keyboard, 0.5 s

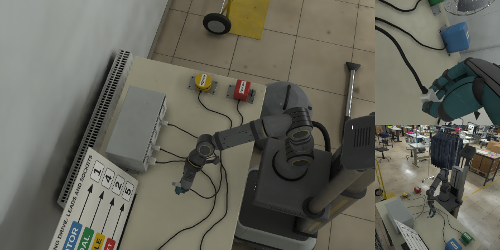R -20 1547 486, -37 92 10, -28 0 -96, 13, tips 13 27 104, 18 51 106, 4 52 105. Base. Camera 1633, 0 90 43, 100 0 0

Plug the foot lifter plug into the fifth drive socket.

> d6 r1 w116 q1 x12
